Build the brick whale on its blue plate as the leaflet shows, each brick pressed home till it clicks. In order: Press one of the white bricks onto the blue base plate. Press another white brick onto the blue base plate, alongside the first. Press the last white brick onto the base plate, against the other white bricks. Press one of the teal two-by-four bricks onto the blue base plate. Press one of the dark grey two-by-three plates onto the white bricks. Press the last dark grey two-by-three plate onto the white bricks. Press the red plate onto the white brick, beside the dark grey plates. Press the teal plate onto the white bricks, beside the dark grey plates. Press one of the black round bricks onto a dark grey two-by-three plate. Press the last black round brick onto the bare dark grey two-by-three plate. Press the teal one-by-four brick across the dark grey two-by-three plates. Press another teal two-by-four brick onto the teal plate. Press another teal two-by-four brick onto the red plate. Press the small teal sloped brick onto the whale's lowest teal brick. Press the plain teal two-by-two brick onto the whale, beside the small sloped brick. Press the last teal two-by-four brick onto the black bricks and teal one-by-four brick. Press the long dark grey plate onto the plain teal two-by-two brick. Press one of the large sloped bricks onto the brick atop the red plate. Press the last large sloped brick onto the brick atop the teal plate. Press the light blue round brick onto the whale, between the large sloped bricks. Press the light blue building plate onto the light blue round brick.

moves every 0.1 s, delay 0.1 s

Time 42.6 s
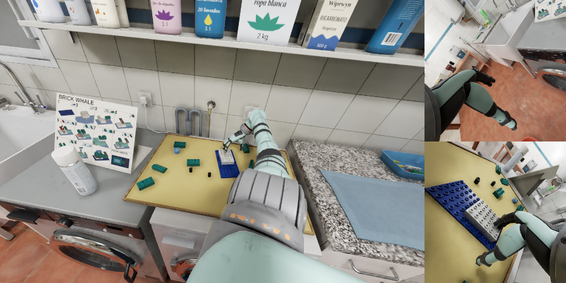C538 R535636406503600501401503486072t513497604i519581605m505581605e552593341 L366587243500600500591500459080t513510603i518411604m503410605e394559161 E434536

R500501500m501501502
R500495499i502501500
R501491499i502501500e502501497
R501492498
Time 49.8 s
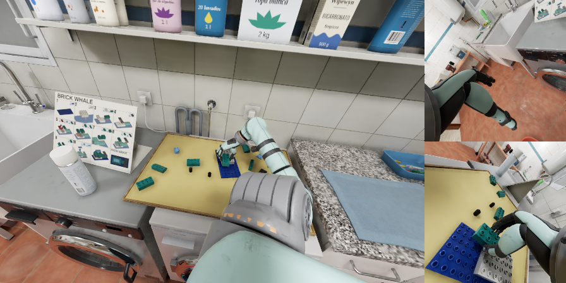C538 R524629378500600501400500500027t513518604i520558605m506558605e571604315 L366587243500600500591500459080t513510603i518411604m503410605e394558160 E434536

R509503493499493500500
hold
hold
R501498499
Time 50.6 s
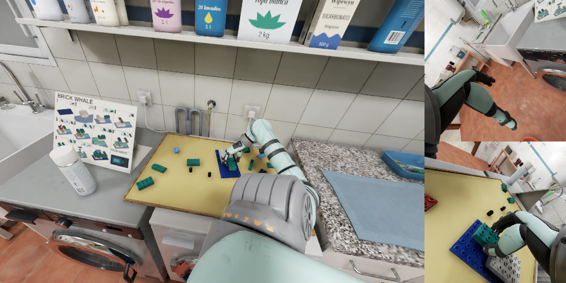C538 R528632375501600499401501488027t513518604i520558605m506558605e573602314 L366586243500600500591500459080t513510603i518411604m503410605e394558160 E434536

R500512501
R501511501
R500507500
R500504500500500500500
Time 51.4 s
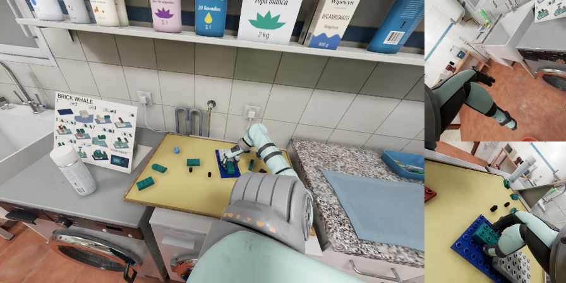C538 R528639377501600497401501488027t513518604i520557605m506558604e570605315 L366587243500600500591500459080t513510603i518411604m503410605e394558160 E434536

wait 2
R500498499t501511498i500495499m499496500
R500497499t500504500i500498500m500499500
Rt500499500i500501500m500501500
Rt500499500
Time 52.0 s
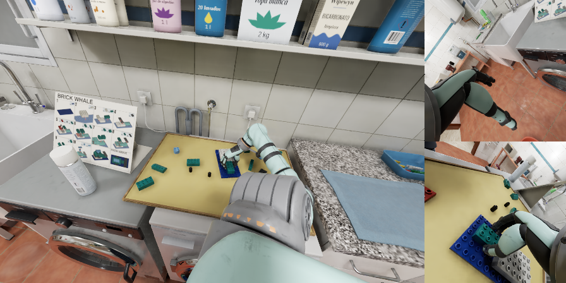C538 R527639376502600497401501489028t513517605i520557605m505558605e570605315 L366587243500600500591500459080t513510603i518411604m503410605e394558160 E434536

Rt500499500i500502500m500502500
R500496499t500498500i500503500m500503500
R501487499t500496500i500507500m500505500e502496502
R504478499t500496500m500505500e506491503
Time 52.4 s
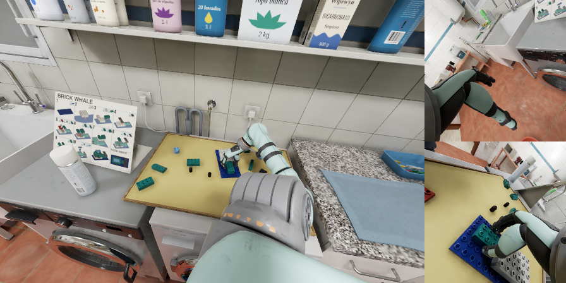C538 R527638376501600497401501489033t513515605i520560605m505561605e570605315 L366586243500600500591500459080t513510603i518411604m503410605e394558160 E434536

R515483499502500497500t500498500m500504500e510490499
R523493499504500494500e510493495
R518501499t500501500
R508505499501500498500
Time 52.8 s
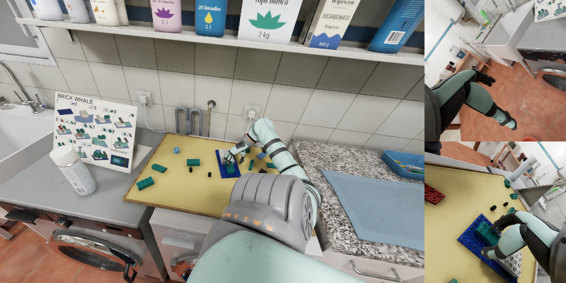C538 R534633377507600501401507489041t513512605i520565605m506565605e574601314 L366587243500600500591500459080t513510603i518411604m503410605e394558160 E434536

R502509499
R501511499
R501512499
R502514499i500502500m500504503
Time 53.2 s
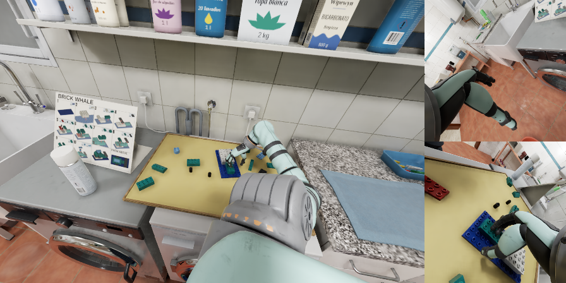C538 R535635377507600502401507489037t513513605i520563605m505562603e573603314 L366587243500600500591500459080t513510603i518411604m503410605e394558161 E434536

R503513500m500505504
Ri500504501m501505505
Ri500505501m501506505
R505512501499500498500m501507506
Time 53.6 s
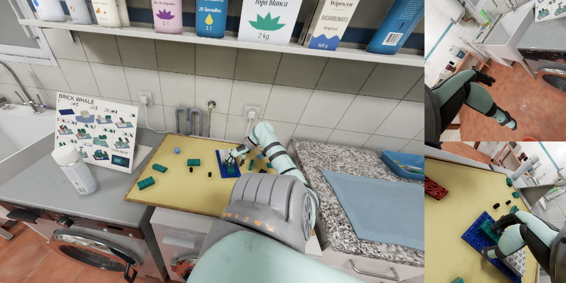C538 R535636378506600502401506489037t513513605i520563605m505562602e573604315 L366587243500600500591500459080t513510603i518411604m503410605e394559161 E434536

Ri500506500m501508506
Rm501509507
R504511501
R503507500i501505501m501510507
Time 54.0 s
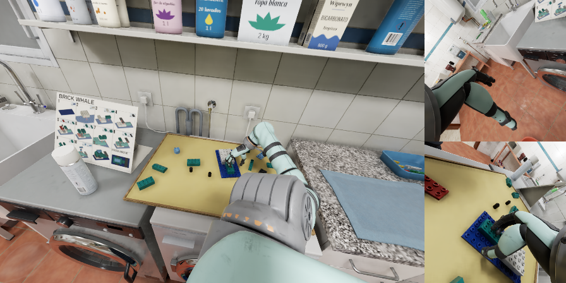C538 R535636378505600503401505489038t513513605i520565605m505563603e573604315 L366587243500600500591500459080t513510603i518411604m503410605e394559162 E434536

R503503500i501505501m501511506
R502499500
R501495500i500501500m502511503
Ri500497500m502511502
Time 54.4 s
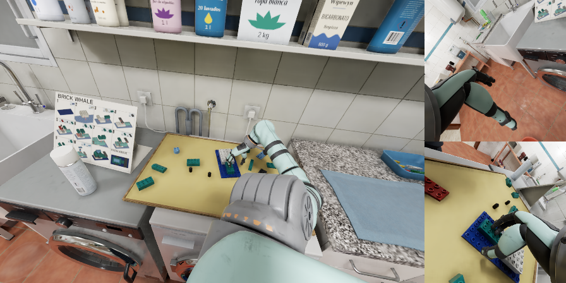C538 R535634377506600502401506489044t513513605i520570606m506568608e574602313 L366587243500600500591500459080t513510603i518411604m503410605e393558160 E434536

R500496499m500501499
R500497498i500497500m499499499
Rm499495497
Rm499496498
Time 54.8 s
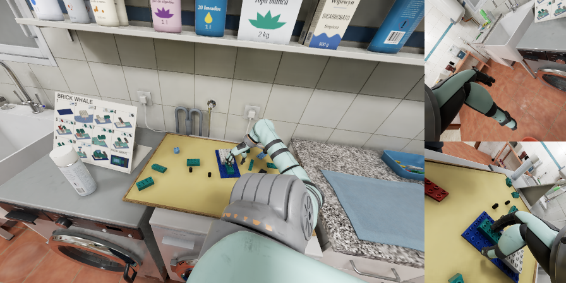C538 R535633377507600501401507489043t513513605i520567606m506571608e574601314 L366587243500600500591500459080t513510603i518411604m503410605e394558160 E434536

Rt500498500i499503500m499492496
Rt500491501i497511501m499483489
Rt500482500i496518500m499473475
Rt500480498i495518498m500475463
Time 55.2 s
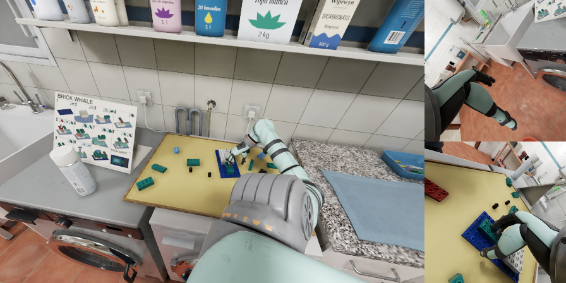C538 R535634377507600501401507489044t512508605i519573607m505556600e574601314 L366587243500600500591500459080t513510603i518411604m503410605e394558160 E434536

Rt500485498i495512497m501486468
Rm501495484
Rm501498494
Rm500500497
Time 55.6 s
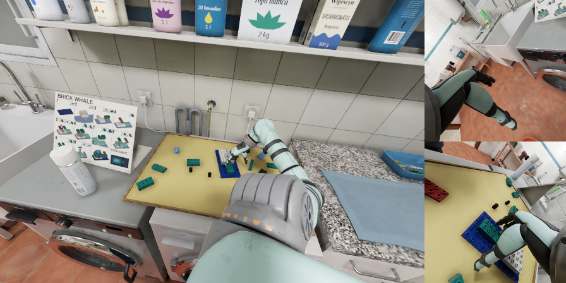C538 R535634377507600501401508489060t512490603i513589604m505536565e574601314 L366587243500600500591500459080t513510603i518411604m503410605e394558160 E434536

R502498498500501500500t500506501i499497501
R507493497500506500500t501510499i500492501e502502494
R514489495500512501500t501513494i500488496
R524490492500521501500t500513488i500488491
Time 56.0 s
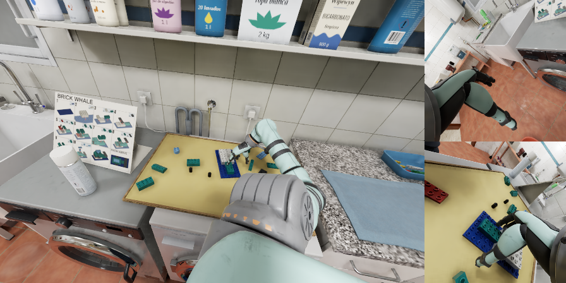C538 R537632376507600500400507495050t513497604i513583605m505537562e575601312 L366587243500600500591500459080t513510603i518411604m503410605e394558160 E434536

R532493490500528501500t500510488i500489487
R535496489501532502500t500507492i500491490e509509464
R536498489501533502500i500497495e505511463
R536499489501532501500t500503498i500497498e503509465
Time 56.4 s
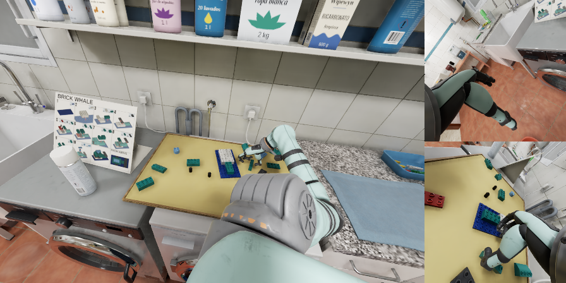C538 R550630372504600499407505537029t513510592i513568592m505537562e580603300 L366587243500600500591500459080t513510603i518411604m503410605e393558160 E434536

R536500489501532501500t500503499i501497499e501508467
R536501489501533501500t500505499i501494499m500500498e498509468
R536503489501532501500t500501500i500499500m500500499e495509470
R536504488501532501500m500500501e493510473
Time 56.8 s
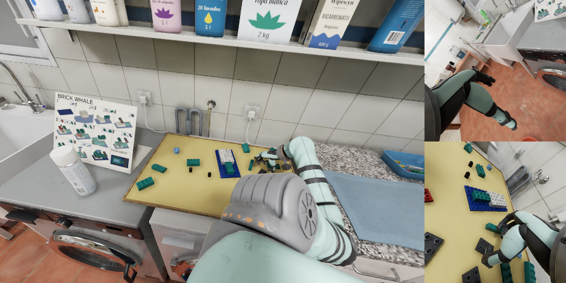C538 R566631368502600498436503577023t513514590i514564591m505537561e580607285 L366587243500600500591500459080t513510603i518411604m503410605e393558160 E434536

R535506489501532500500m500500501e490511476
R532509490501530500500
R528512491501526500500
R518517494501516500500
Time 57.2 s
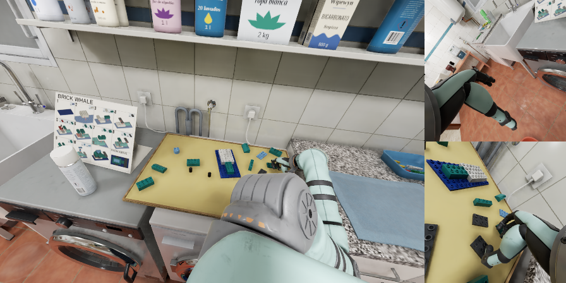C538 R581635364500600499478501598025t513513591i513565591m505537562e576612275 L366587243500600500591500459080t513510603i518411604m503410605e393558160 E434536

R507518497501506499500
R501511499
R499503500
hold
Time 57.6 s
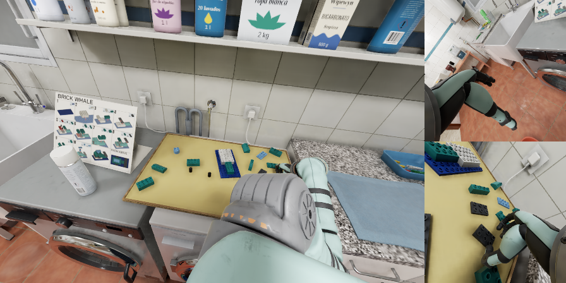C538 R584641363500600501488499599025t513513591i513565591m505537562e572615271 L366587243500600500591500459080t513510603i518411604m503410605e393558160 E434536

hold
hold
hold
R500499500
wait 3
R500507500
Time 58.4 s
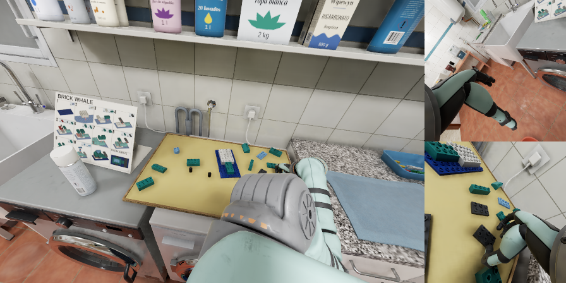C538 R584641363500600500488500599025t513513591i513565591m505537562e572615272 L366587243500600500591500459080t513510603i518411604m503410605e393558160 E434536

R500514501499501501500e491507503
R500512500
R500507499500500500500
R500503499
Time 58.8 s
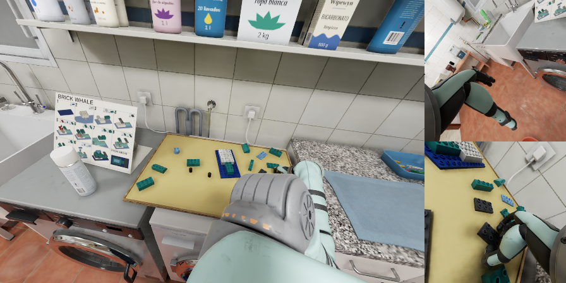C538 R583646363500600500489500599025t513513591i513565591m505537562e569617272 L366587243500600500591500459080t513510603i518411604m503410605e393558160 E434536

hold
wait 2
Rt500502500i500498501
Rt501504500i501495501
hold
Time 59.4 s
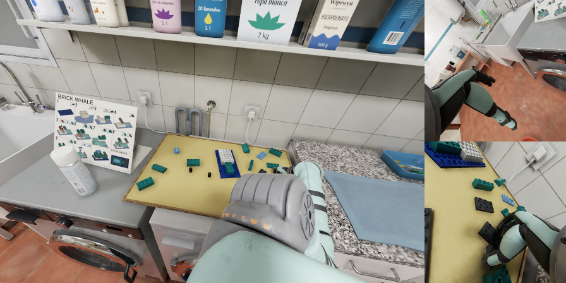C538 R583646363500600500488500599024t513514590i513565591m505537562e569618273 L366587243500600500591500459080t513510603i518411604m503410605e393559160 E434536

hold
Rt500502500i500495500
Ri500495500
hold
